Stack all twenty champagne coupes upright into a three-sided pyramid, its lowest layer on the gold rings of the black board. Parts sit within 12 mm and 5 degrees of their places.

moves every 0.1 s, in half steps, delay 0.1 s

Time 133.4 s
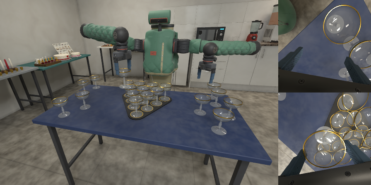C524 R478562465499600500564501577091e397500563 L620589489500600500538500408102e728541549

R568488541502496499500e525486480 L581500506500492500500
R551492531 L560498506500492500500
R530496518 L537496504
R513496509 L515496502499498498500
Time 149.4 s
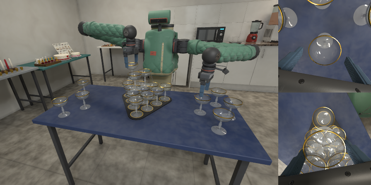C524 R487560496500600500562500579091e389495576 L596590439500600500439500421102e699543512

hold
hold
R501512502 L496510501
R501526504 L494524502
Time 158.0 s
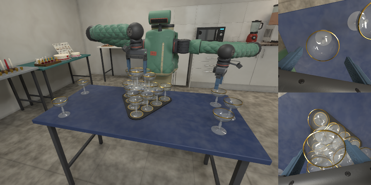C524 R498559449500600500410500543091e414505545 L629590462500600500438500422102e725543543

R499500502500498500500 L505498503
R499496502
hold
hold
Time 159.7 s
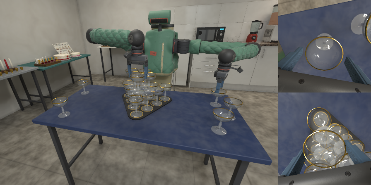C524 R498567449500600500409500541091e413510544 L630597462500600500438500422102e726544545

R499508504 L499508504
R501502502500500500511 L499502502500500500485
hold
L498498501
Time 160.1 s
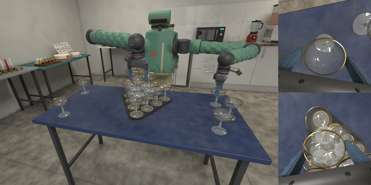C524 R498571449500600500409500541091e413511544 L631600462500600500438500421102e726545545

L499498502
R499496502 L499496502
R499486502 L499490502
R497472503 L497480503500500500495
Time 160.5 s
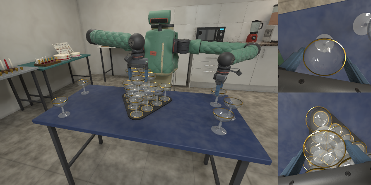C524 R498571449500600500409500541102e413511544 L631601462500600500438500421091e726545545

R493452504 L489462505
R485442504 L475450507
R459444502 L455440511499496498500e478488461
R430462497 L439440513500492500500e470488453
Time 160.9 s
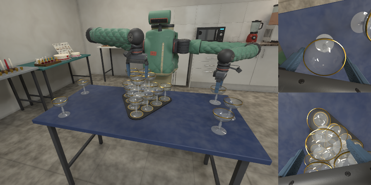C524 R497563449500600500409500541102e413507545 L628595463500600500438500421091e725544544

R403480495500502500500 L425440515500488500500e463490446
R390496494 L422446517500486500500e456490442
R389508497498502501500 L420452519500482500500
R389514497 L420454519500480500500
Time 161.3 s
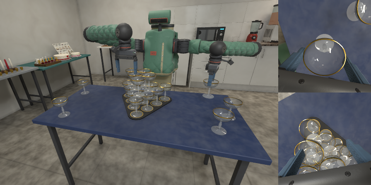C524 R479558448500600500409500542102e405507552 L614584465500600500444500417091e719541535

R389518497500502500500e467522524 L417456522500480500500
R391522496e473522520 L418458520500480500500
R393524496500502500500e476524517 L416462520500480500500
R391526496 L416464520500480500500
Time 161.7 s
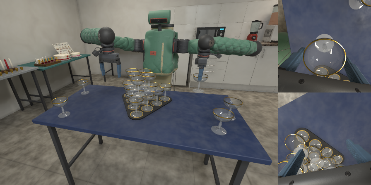C524 R456562447500600500409500543102e396510559 L598575469500600500457500410091e710538523

R391528496498502501500 L412464519500480500500
R391530496498502501500 L410466520498480501500
R394530495500502500500 L412468521498480501500e431484443
R391532496501502502500 L412470521501480502500e423480443
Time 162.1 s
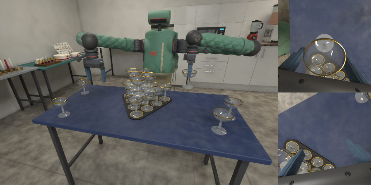C524 R434569445501600500410501544102e390515565 L580569472501600500471500404091e698536511

R393532498e493524504 L412472521501480502500e423482443
R395532497498502501500 L412476521500480500500e420488446
R393532496 L411476522500480500500e416488447
R395536497500502500500 L412480519500480500500e415488452
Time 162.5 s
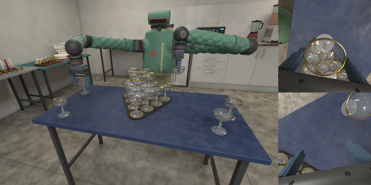C524 R411576444500600500411500545102e386520569 L561564476500600500485500401091e683531501

R394536495 L412482519500480500500e412484455
R398534494501502502500 L416486520500480500500
R410532497499504502500 L428490519498482501500
R422528498 L440492515499484502500
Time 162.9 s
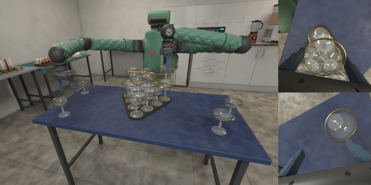C524 R389584442501600500411500546102e384525570 L543561480501600500500500400091e666527492

R444516500 L460494512501488502500
R466508499 L477496507500490500500
R487500499 L491496505500494500500
R498496501
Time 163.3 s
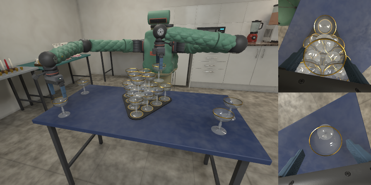C524 R376590442500600500412500547102e384528570 L533560482501600500510500400091e657526489

R502496501500500500500
hold
L502498501
hold
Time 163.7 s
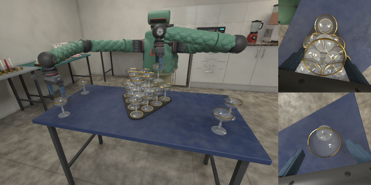C524 R375590442500600500412500547102e384528570 L533560482500600500510500401091e657526488

R505494503 L504498501
R508494500 L508498500
hold
hold
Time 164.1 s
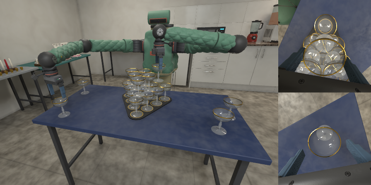C524 R376590442500600500412500547102e384528569 L533560482500600500510500401091e657526489

hold
R501510504 L501512504
R502524506 L501526504
R502536506 L501538502
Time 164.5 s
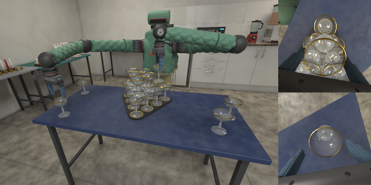C524 R376590442500600500412500547102e384529569 L533561482500600500510500401091e657526489

R503536503 L502538499
R503532503 L502532501
R502520501 L502520501
R502508501 L502510501
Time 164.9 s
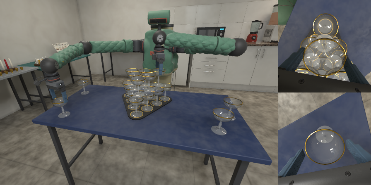C524 R376599442500600500412500547102e384532569 L533570482501600500510500401091e658531488

R502502501500500500485 L503504503500500500511
hold
R502498501
R502498501
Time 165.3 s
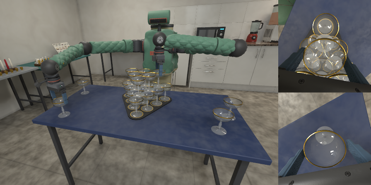C524 R376600442500600500412500547094e384533569 L533571482500600500510500401094e658532488

R502496501
R502486501 L502488501e498494499
R505472503500500500495 L502476501
R521450507 L504458501
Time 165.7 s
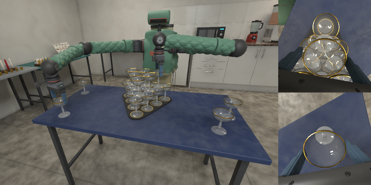C524 R376600442500600500412500547091e384533569 L533571482501600500510500401102e658531488

R540432509e510472493 L508448498
R562420511 L524446489
R575416514 L544456479
R584422515 L565474467
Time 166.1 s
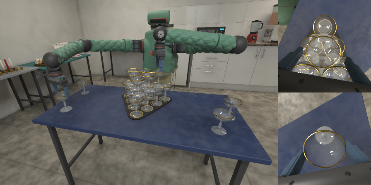C524 R383588443500600500412500547091e383526571 L535562481501600500511500401102e659526489

R587424514500500500500 L579488456
R589432514 L584500453
R590432516 L586508452e563518530
R592434517 L586516452e563520532
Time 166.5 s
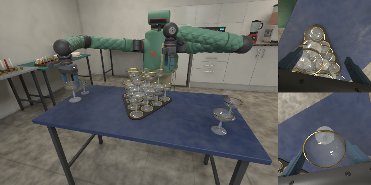C524 R401573446500600500412500547091e383520573 L550559473500600500510500401102e672528495

R594434516 L588518452e559518533
R597438518 L586522452
R594440516e526472476 L584522453
R594442516 L582524453
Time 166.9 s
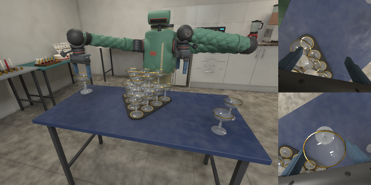C524 R420561449500600500412500547091e385513572 L568563462500600500510500401102e685531502

R597444518 L585526455
R597448518 L581528456
R597450518 L580528454
R597452518e536476467 L579528456
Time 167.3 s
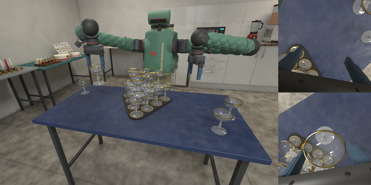C524 R440550452500600500412500547091e390506569 L585569452500600500510500401102e696535510

R599454519e538476466 L579530456
R599456519e541476463 L579530456498500501500
R600458521e543478462 L581530456
R602464520e547478459 L581532456
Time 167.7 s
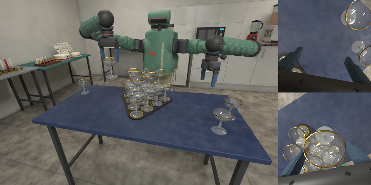C524 R461541456500600500412500547091e396500564 L602576443500600500510500401102e703538517

R601466519e548480459 L576532455
R604470520e550482458 L576532455
R604476520e552486458 L575532457
R597482520e552488458 L569528463
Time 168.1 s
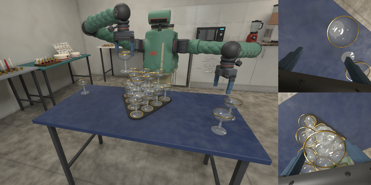C524 R483534459500600500412500547091e404494558 L619584433500600500510500401102e708541522

R580486516e546492464 L556522471
R556490513 L538514479
R536494508 L521508488
R514496506 L509500495
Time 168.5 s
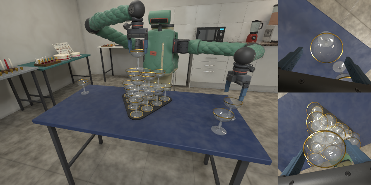C524 R500532462500600500412500547091e412491553 L631590426500600500510500401102e711542524

hold
hold
hold
hold
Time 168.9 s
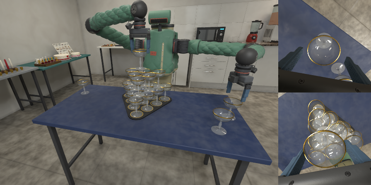C524 R502532462500600500412500547091e413491552 L633590425500600500510500401102e711543525

hold
R497496503 L497496503
R495498504 L493494504
R495498504
hold
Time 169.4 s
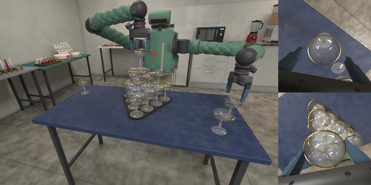C524 R502532462500600500412500547091e413491552 L632590425500600500510500401102e711543525

hold
R499498504 L501498502
R499510504 L499510502
R497524503 L499522502
R497534503 L498534501
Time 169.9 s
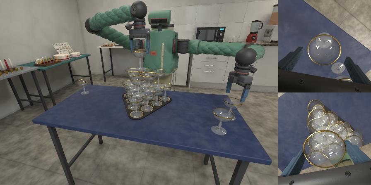C524 R502533463500600500412500547091e413491552 L632591425500600500510500401102e711543524

R499538502 L498536501
R499532502 L499530502e491508490
R499520502 L499520504e491506490
R499508504 L499508504e490500488
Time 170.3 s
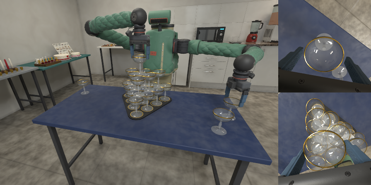C524 R502541462500600500412500547091e411495552 L632599425500600500510500401102e711545524

R499504504500500500511e511508488 L499502502500500500485e490504488
hold
L499498502
hold
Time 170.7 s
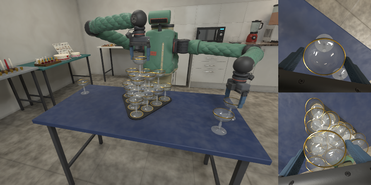C524 R502543463500600500412500547102e411495552 L632600425500600500510500401091e711544525

R499496502 L499498502
R499486502 L499490502500500500495
R499470502 L497478503
R495448506 L490456507
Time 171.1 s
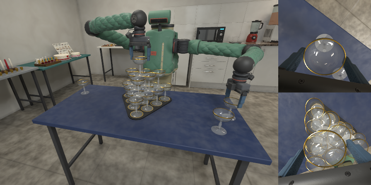C524 R502542462500600500412500547102e411495552 L632600425500600500510500401091e711544525

R486434510 L477436513
R462438521 L459420522
R439458534e470492532 L444418529
R415482545500502500500e451504546 L433420534
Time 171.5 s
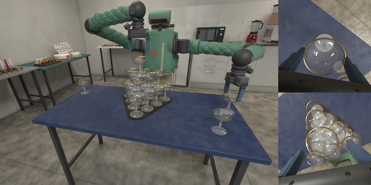C524 R499531464500600500412500547102e410491555 L628589427500600499510499401091e710542523

R404504551e438518553 L431426535
R402520551500504500500e435530554 L429432535
R403528553e434534559 L427434536
R405534554e436538560 L426438538
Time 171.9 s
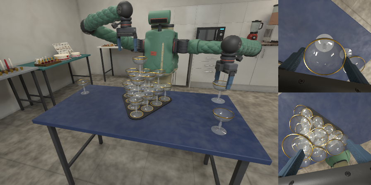C524 R480531474500600499413500549102e396493568 L613574434500600499510499401091e706538519

R405538553500502500500e443536560 L424438539
R405542553500504500500 L420440540
R407542552500504500500 L420442540e451476460
R408544550502504499500 L420446540e449474461
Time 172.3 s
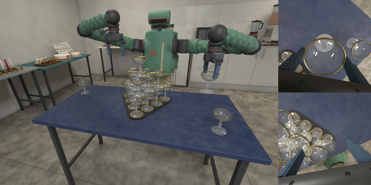C524 R461540484500600499414500550102e382500584 L598562441500600499510499401091e699534513

R408544550 L420448540
R410546549501504502500 L418450540
R410548549e461540567 L417450543
R410552549500504500500e464542569 L415452543
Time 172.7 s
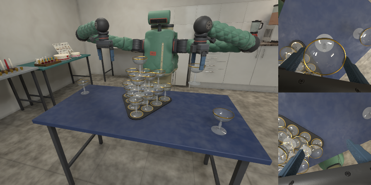C524 R442549494500600500415500553102e372509599 L581552449500600500510500401091e690528506

R410550549e468540568 L417456543e436460466
R410552549500502500500e472542569 L415458543e435446469
R412552548500502500500e475540565 L415458543e431450470
R414552548500504500500 L413462544e426464467
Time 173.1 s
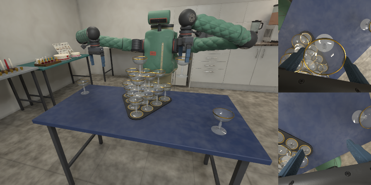C524 R423561504500600500416500554102e364517616 L563543458500600500510499401091e678519500

R416552547501504502500 L415466543e424474468
R416554547501504502500 L413470544e420478467
R416552547 L415470543e418478470
R418552547500502500500 L415476543e417480472
